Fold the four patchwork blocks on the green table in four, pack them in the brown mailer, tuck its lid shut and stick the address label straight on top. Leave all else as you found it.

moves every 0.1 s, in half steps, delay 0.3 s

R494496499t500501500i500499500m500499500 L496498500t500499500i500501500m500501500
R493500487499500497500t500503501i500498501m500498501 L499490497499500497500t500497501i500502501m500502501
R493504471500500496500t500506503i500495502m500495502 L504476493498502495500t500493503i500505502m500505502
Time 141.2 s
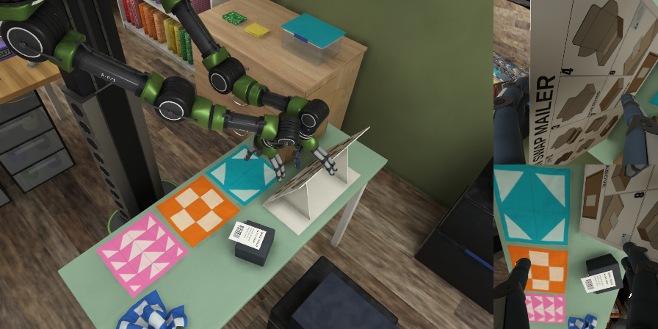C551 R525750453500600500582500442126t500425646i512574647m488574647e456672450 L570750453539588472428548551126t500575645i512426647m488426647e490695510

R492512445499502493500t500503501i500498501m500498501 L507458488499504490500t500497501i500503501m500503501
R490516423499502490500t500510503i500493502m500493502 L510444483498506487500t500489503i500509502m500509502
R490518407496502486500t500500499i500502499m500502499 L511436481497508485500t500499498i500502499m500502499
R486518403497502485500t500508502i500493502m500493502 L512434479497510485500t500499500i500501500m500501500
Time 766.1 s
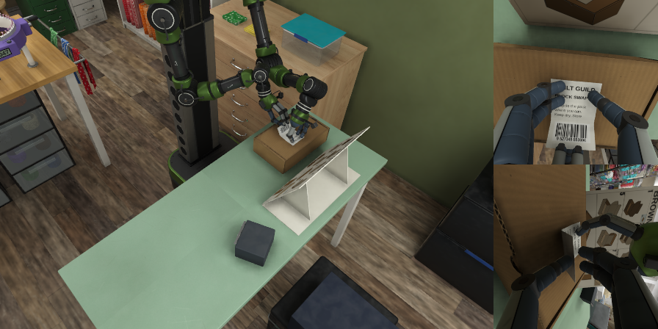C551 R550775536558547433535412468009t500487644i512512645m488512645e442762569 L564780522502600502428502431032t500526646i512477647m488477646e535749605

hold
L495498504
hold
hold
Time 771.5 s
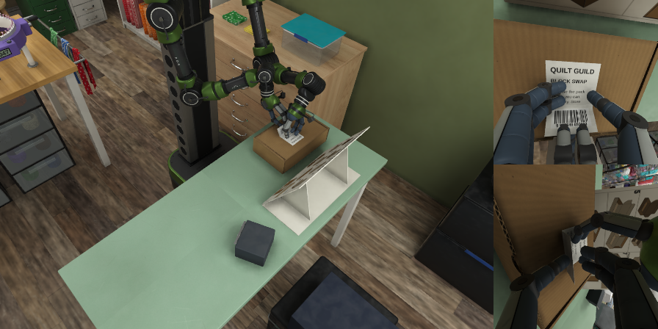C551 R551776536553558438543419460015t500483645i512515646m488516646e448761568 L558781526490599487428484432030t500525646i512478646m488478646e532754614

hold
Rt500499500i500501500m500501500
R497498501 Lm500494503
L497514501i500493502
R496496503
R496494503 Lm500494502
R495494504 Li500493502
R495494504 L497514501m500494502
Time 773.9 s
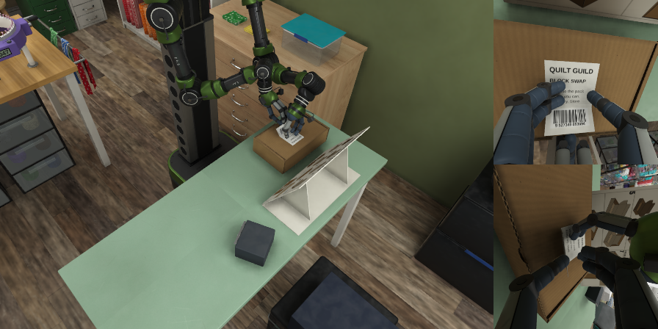C551 R549773538553558438543419460017t500482645i512516646m488516646e447761569 L558780526490599487428484432031t500525646i512477647m488477647e532754614

R471484516498498487500t500496500i500504500m500504500
R466480511498498487500t500496500i500504500m500504500
R463480505497498489500t500496500i500505500m500505500
R457478494496500491500t500496500i500505500m500505500
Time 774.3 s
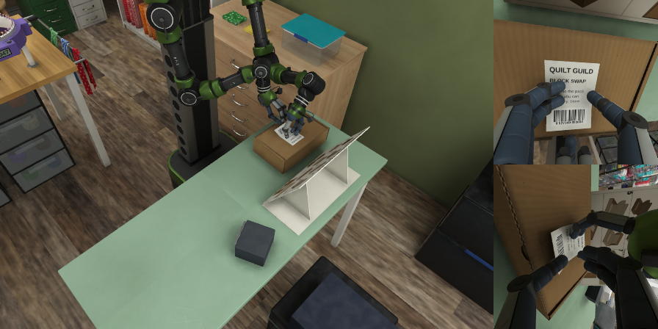C551 R547772539555556438541418461023t500479645i512519646m488519646e445761569 L558780526490599487428484432031t500525646i512477647m488477647e532754614

R452476483495500493500t500496500i500504500m500504500
R448476473494500494500t500495500i500505500m500505500
R449478465494500494500t500496500i500504500
R451480461494500494500t500495500i500505500m500505500
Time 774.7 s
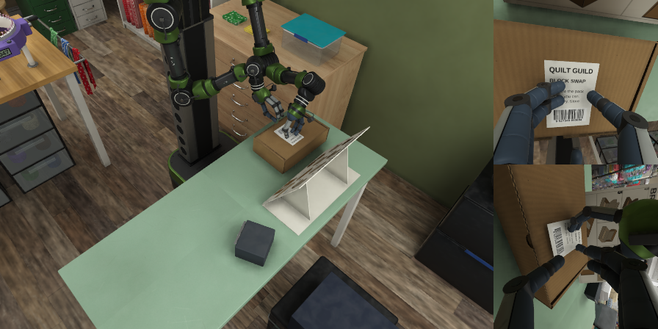C551 R542769540559552438536415462032t500475645i512524646m488524646e437762569 L558780526490599487428484432031t500525646i512477647m488477647e532754614

R454482459t500496500i500504500m500504500
R457484458t500495500i500505500m500505500
R459484454497500498500i500504500m500504500 Li500493502
R457486451t500495500i500505500m500505500
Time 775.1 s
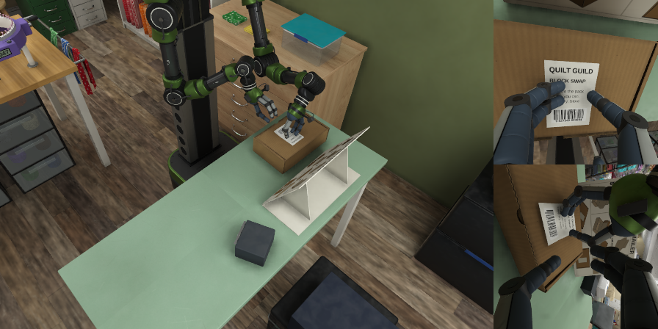C551 R534766535561548437533412465043t500470645i512529646m488529646e429762570 L558780526490599487428484432031t500525646i512477647m488477647e532754614

R456486448497502498500i500504500
R454486447t500495500i500506500m500506500
R455488445i500504500m500504500
R457490446498500499500t500495500i500505500m500505500 Lm500495502
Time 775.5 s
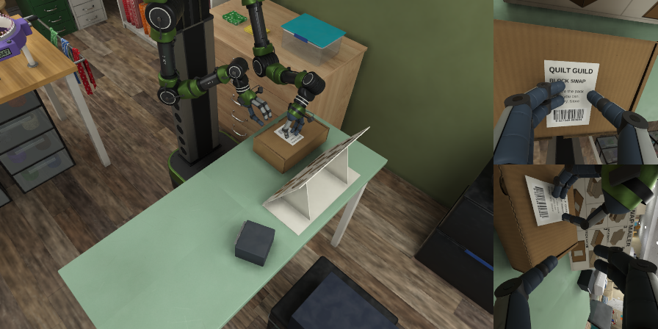C551 R527763528562546436532411467052t500465645i512534646m488534646e423762571 L558780526490599487428484432031t500525646i512477647m488477647e532754614

R459492447497500498500m500504500
R465494455t500496500i500504500m500504500
R472496464
R481498476
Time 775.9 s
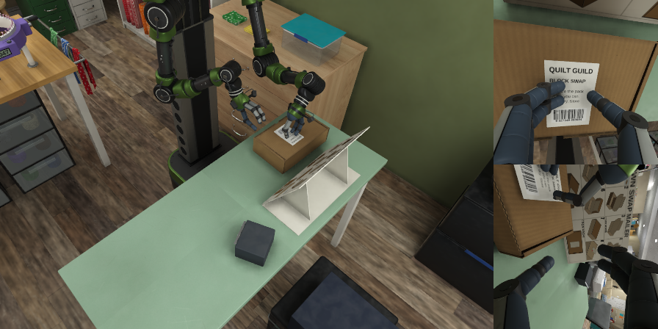C551 R520761519561545435531411467063t500460645i512539646m488539646e420761574 L558780526490599487428484432031t500525646i512477647m488477647e532754614

R491498488
hold
hold
hold
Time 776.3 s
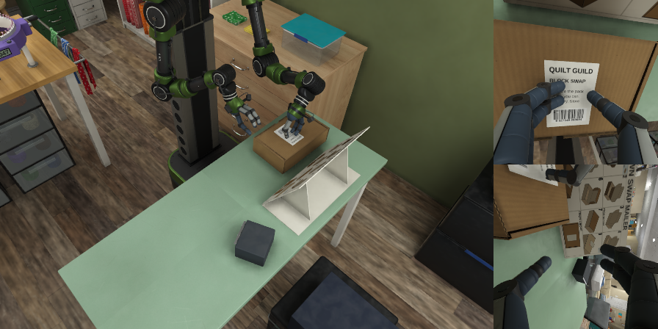C551 R515760513562544435530410468070t500456645i512543646m488543646e418761576 L558780526490599487428484432031t500525646i512477647m488477647e532754614

hold
hold
R503500499
hold
